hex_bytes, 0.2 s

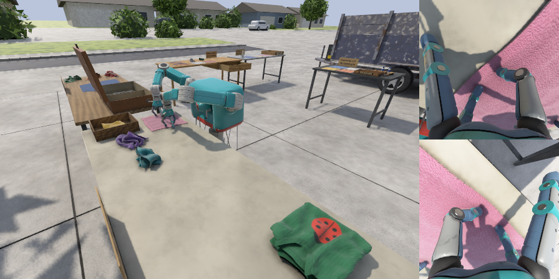R -430 624 1562, 0 100 0, 86 0 50, 37, tips 0 -25 123, 96 0 108, 0 25 123, -96 0 108. L -307 624 1361, 0 100 0, -86 0 -51, 37, tips 0 25 123, 94 0 110, 0 -25 123, -96 0 108. Base. Camera 640, 0 49 87, 100 1 0

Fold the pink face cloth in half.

801804828800800800B2E80080080080080080080080D8008008008007FE7FC80C800800800B32800800800800800800800800800800800800800800800
